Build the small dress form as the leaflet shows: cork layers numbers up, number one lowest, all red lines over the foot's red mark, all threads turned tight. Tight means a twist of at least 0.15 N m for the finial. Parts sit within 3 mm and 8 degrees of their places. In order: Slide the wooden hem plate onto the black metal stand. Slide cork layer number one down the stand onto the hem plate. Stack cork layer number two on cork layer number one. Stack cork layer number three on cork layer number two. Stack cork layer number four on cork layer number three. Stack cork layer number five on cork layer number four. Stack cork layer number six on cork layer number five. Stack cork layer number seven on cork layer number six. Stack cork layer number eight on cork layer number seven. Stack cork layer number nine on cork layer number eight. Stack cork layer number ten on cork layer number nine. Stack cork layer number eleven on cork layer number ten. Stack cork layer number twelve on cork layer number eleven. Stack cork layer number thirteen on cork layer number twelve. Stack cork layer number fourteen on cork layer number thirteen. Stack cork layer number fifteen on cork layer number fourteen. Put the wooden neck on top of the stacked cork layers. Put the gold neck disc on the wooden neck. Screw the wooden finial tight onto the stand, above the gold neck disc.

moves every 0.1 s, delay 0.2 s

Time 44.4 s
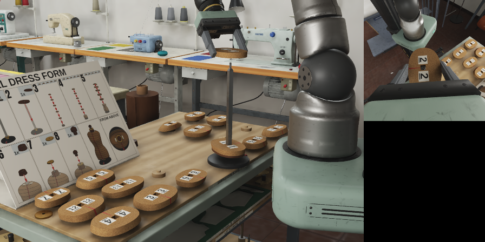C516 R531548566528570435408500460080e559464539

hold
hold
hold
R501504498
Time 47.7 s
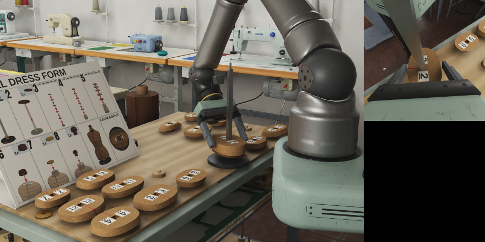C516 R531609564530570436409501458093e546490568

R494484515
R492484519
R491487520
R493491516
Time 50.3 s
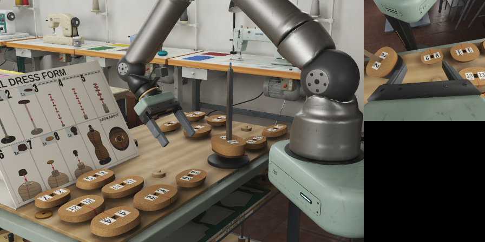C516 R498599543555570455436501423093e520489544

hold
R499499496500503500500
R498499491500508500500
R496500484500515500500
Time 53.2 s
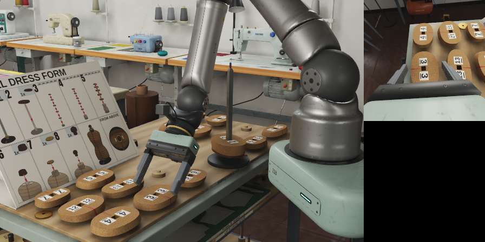C516 R484614500463571440415500553090e532487552

R500508500
R500503500
R500501500500500500484
hold
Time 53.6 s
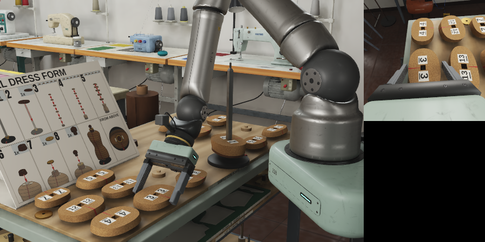C516 R483619499462571440415500553090e529493556

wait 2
R500499500500500500492
R500494500
R500486500
R502476501500499500500
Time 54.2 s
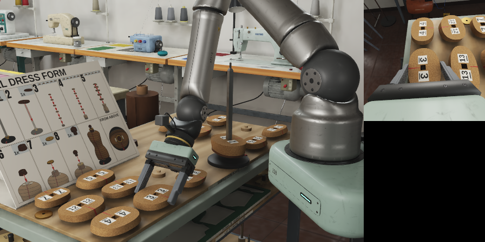C516 R483619499462571440415500553081e529493556

R504466505500498500500
R510459513500494500500
R516455521500490500500
R521455528500488500500
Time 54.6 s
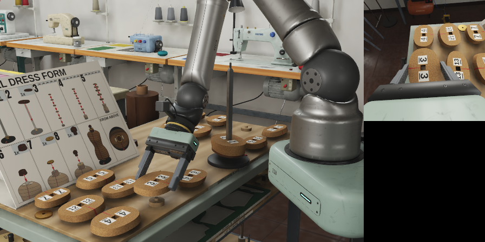C516 R484609500463571440415500552081e534482549

R523455530500486500500
R524456532500485499500
R524457532500485499500
R525457533500486500500
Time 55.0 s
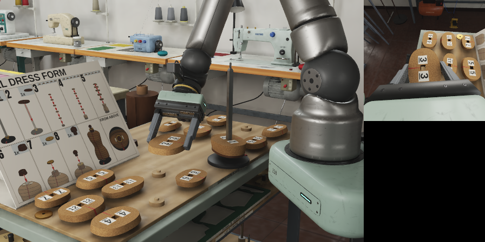C516 R492589512473571435407499537081e547467533

R525457533500486500500
R525458534500485500500
R525459535499485500500
R526460536499485499500
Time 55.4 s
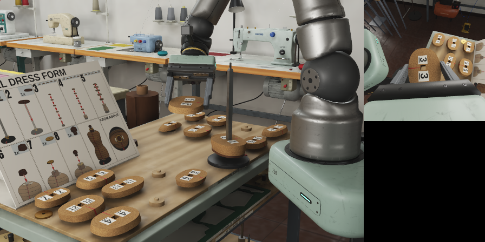C516 R503570526488572432401499516081e556461525

R527461536500484500500
R529465538500484500500e507501508
R530470540499484500500
R528481539498484500500
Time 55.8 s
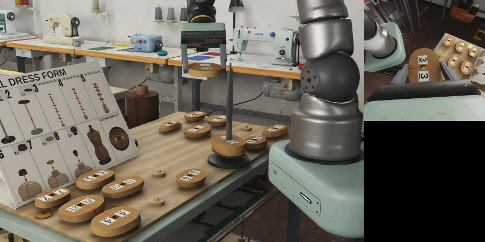C516 R515552541504572431400500494081e560460523

R525493535499484500500
R519507529499486500500
R512516523499488500500
R506517515499492500500
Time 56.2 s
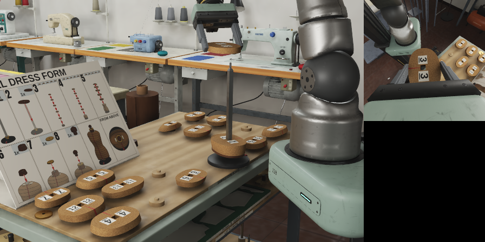C516 R527543558520572433404500471081e561462529

R503513507500495500500
R501507503
R500502501
hold
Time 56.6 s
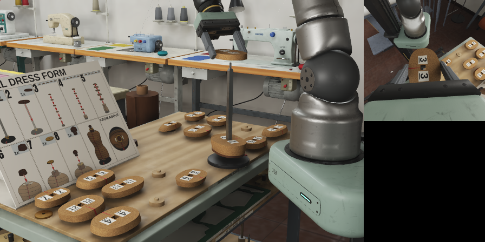C516 R530549565529571436409500459081e558465536

hold
hold
R501504499500500499500
R502508498
R501512498
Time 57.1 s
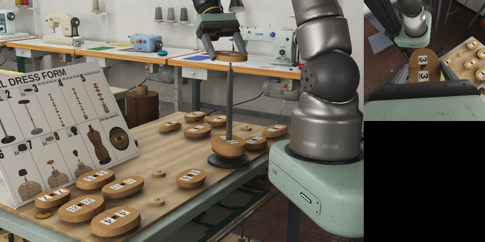C516 R530550565529571436409500458081e558465536

R501514499
R500515500
R500516500
R500520500
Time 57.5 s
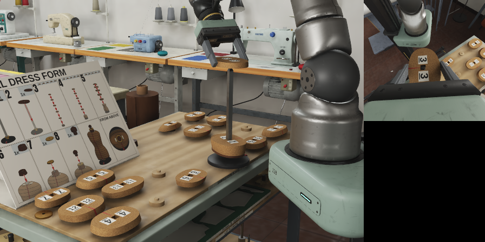C516 R531555564530571436409501458081e557466538

R500527500
R500535500e495512518
R500540500e494515521
R500543501e492517522
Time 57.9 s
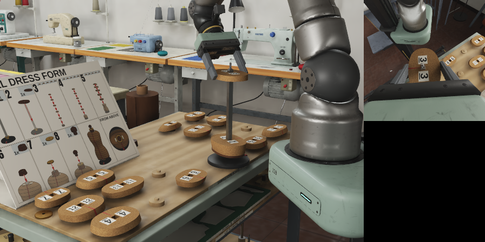C516 R531564564530571436409501458081e555469542

R500543500e491518522
R500543500e491520522
R500542500
R500538500
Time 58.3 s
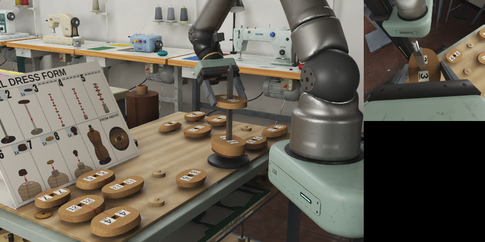C516 R531582564530570436409501458081e552476552

R500532500
R500524500
R500517500
R500510500
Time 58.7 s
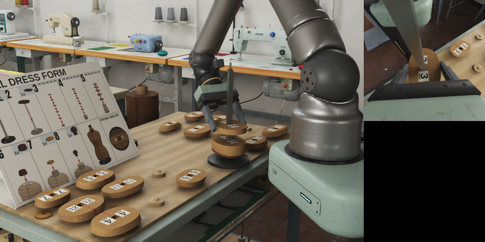C516 R531599564530571436409501458081e547485560

R500505500
R500502500
R500501500500500500512
hold
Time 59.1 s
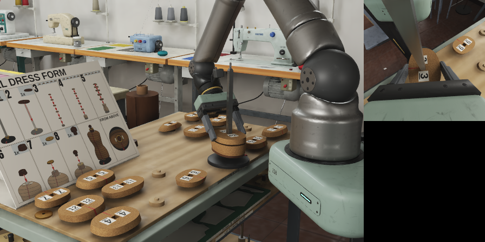C516 R531604564530571436409501458081e546488562

hold
hold
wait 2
R498495504
R496490509
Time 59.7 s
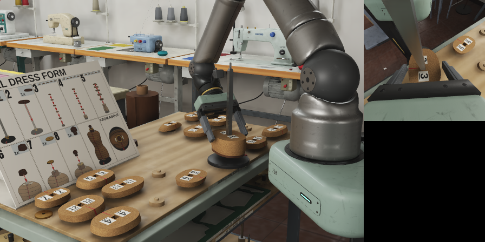C516 R531605564530571436409501458093e546488563

R494486513
R491484514500499500500
R486486509500494499500
R482490502500487499500
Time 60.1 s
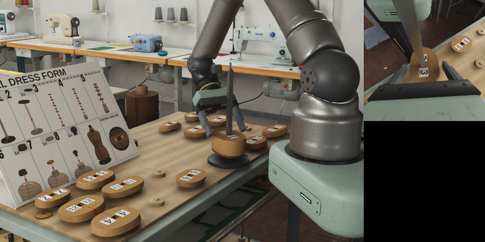C516 R530601568530571436409501458093e546488562

R476494490500480500500e482501492
R472496480500475501500
R471498473500473500500
R471499469500473500500
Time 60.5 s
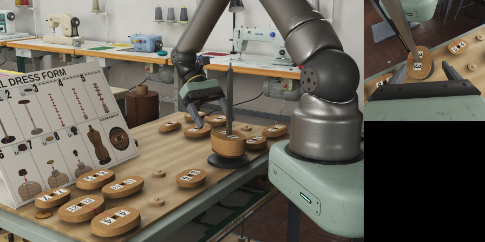C516 R522596569541571443418501442093e541488559

R473500465500473500500
R474501462500474500497
R474502460500475500500
R474502458500475500500
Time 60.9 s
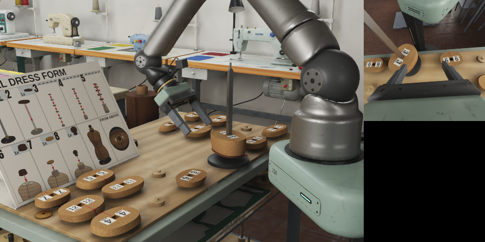C516 R509596555561571464449501414093e529487550

R475503456500476500500e476503476
R476504455499477500500
R476504456499477500500
R476504454500477500497
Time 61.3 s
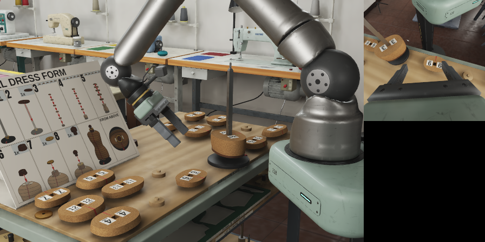C516 R498597536570571490484501401090e517488539

R476505453500478500500
R476506454500478500500
R475505453500478500500
R476505452500478500500e479515467
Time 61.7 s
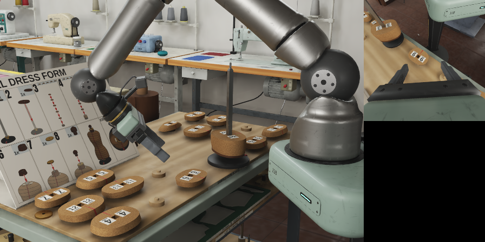C516 R488599516570571514519500402087e506491525

R475505453499478500500
R475506453499478500500
R476506453500479501500
R477507455500480500500
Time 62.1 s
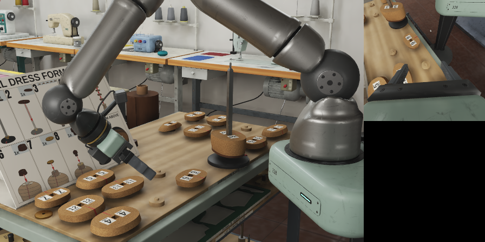C516 R477601495561570536551500414087e497498510

R480507462500483500500
R484507470500486500500
R490507481500491500500
R494507490500495501500
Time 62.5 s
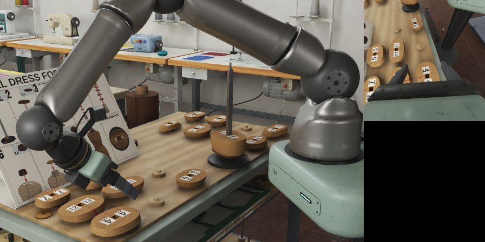C516 R467604476548570552574500433087e491506493

R497505496
hold
hold
hold
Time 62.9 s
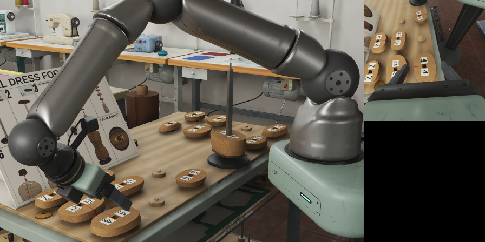C516 R464606470542571557580500440087e490509487

hold
R502504503
R505509506e498503507
R507516509
R507522509
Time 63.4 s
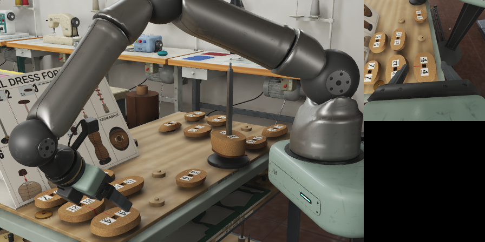C516 R465607470542571557580500440087e490509487

R505522506
R502517503
R501512501
R500508500
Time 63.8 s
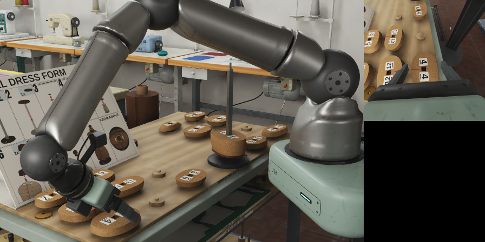C516 R467615474542571557580500440087e488513489

R500504500
R500501500500500500486
hold
hold
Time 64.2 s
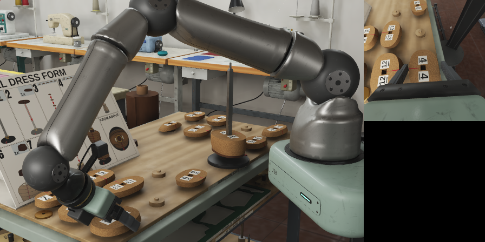C516 R467619474542571557580500440087e487515489

hold
R500499500
R500493500500500500492
R500486501
R502477503500501500500
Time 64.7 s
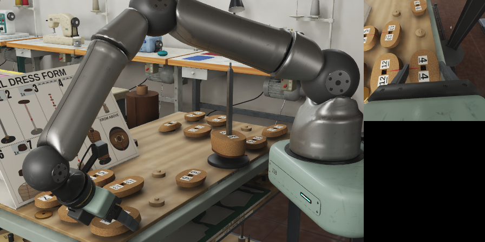C516 R467619474542571557580500440079e487515489

R505469506500503500500e510478512
R513464516500509500500
R521462527500514499500
R526462534500517499500
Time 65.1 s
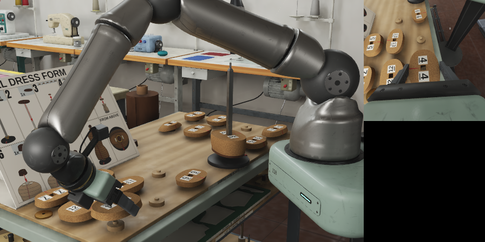C516 R468609475543571556579501439079e490508492

R529464536500519499500
R530466537500520499500
R530466538500521500500e534467531
R529466538500521500500e537469528
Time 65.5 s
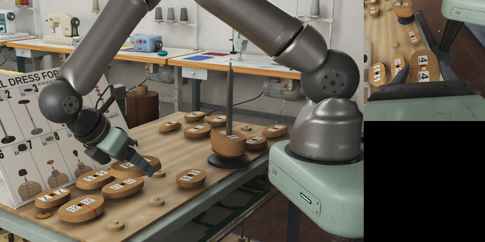C516 R479593489555571544562500421079e500492505

R529466538500521499500e539471522
R529467537500520499500e540473517
R529467538500520499500
R528467538500521499500
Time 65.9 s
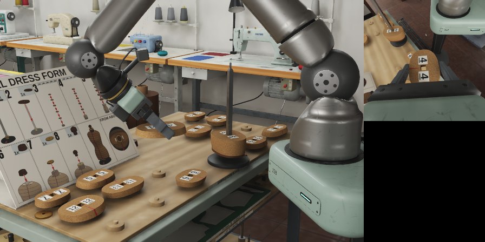C516 R492578506566571524535500406079e517478517

R527468537500521500500
R527468537501521500500
R528469537501521499500
R527470538500521499500
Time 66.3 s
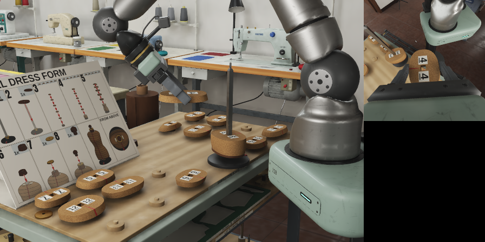C516 R504564522570571502504499400079e535467521

R526471538500521499500
R526473538500522500500
R526476537500524500500
R525481536500526499500
